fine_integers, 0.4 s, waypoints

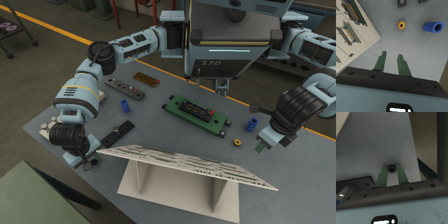R 591 -538 13, 0 0 -100, 78 -63 0, 26. L 559 71 132, 1 0 -100, -61 79 -1, 31. Base. Camera 827 -223 650, -61 -4 -79, -5 100 -2
59069,-53785,1286,28334,13548,23,2565,55949,7118,13162,-10051,29724,-83,3124,0,0,0

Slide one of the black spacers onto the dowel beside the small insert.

59074,-53784,1430,28315,13531,68,35,55948,7119,13163,-10140,29723,-100,3124,-11,-14,0
